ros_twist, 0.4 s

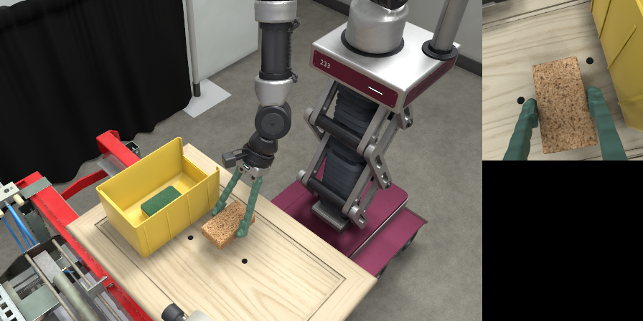R 652 85 66, 49 0 -87, 0 -100 0, 64. Camera 1069 549 921, -48 -49 -73, -72 70 0

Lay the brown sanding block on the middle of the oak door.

twist: {linear: {x: 0.107, y: 0.019, z: -0.049}, angular: {x: -0.01, y: 0.01, z: 0.00}}
gripper: {position: 0.050}
